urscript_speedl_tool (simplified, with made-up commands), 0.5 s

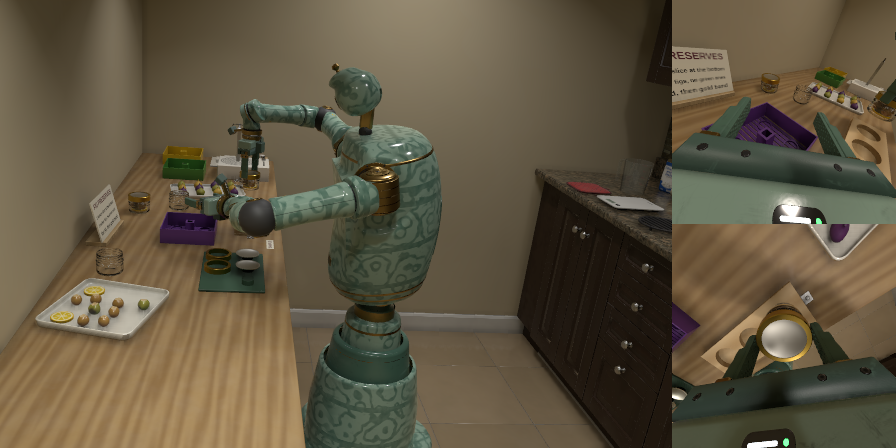R -245 584 2190, 0 100 1, 30 -1 95, 71. L -348 599 1882, -68 12 72, 73 -1 69, 88. Base. Camera 1596, 3 32 95, 100 -10 0

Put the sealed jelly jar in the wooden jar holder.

right: speedl(in_tool([-0.020, -0.005, 0.085, 0.00, 0.00, 0.00]), a=5)
right: rq_move(113)
left: speedl(in_tool([0.000, 0.001, 0.000, 0.00, 0.00, 0.00]), a=5)
left: rq_move(50)
set_base([0.000, 0.000, 0.000])
